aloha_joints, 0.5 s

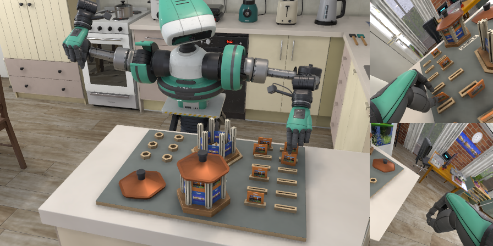R joints 147 79 -84 116 -85 105 -137, 399 -325 287, 0 0 -100, 99 -12 0, 0, tips 13 41 123, 19 51 125, 6 44 68, -10 41 60, -21 40 55. L joints -36 80 64 110 83 -65 8, 492 458 80, 10 -1 -100, -99 6 -10, 4, tips 15 -33 125, 16 -61 126, 6 -44 75, -10 -40 66, -22 -39 59. Torso joints 184. Base. Camera 1543 412 718, -85 -25 -47, -27 96 -3
[-0.626, 1.390, 1.110, 1.920, 1.450, -1.133, 0.141, 0.04, 0.015, -0.033, 0.125, 0.016, -0.061, 0.126, 0.006, -0.044, 0.075, -0.010, -0.040, 0.066, -0.022, -0.039, 0.059, 2.572, 1.375, -1.460, 2.025, -1.484, 1.841, -2.393, 0.00, 0.013, 0.041, 0.123, 0.019, 0.051, 0.125, 0.006, 0.044, 0.068, -0.010, 0.041, 0.060, -0.021, 0.040, 0.055, 0.184, 0.000, 0.000, 0.000]

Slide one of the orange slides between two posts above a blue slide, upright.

[-0.638, 1.375, 1.079, 1.929, 1.431, -1.093, 0.140, 0.00, 0.015, -0.042, 0.125, 0.017, -0.052, 0.126, 0.006, -0.044, 0.075, -0.010, -0.040, 0.066, -0.021, -0.039, 0.059, 2.572, 1.375, -1.460, 2.025, -1.484, 1.841, -2.392, 0.00, 0.014, 0.043, 0.123, 0.019, 0.048, 0.124, 0.006, 0.044, 0.068, -0.010, 0.041, 0.060, -0.021, 0.040, 0.055, 0.184, 0.000, 0.000, 0.000]
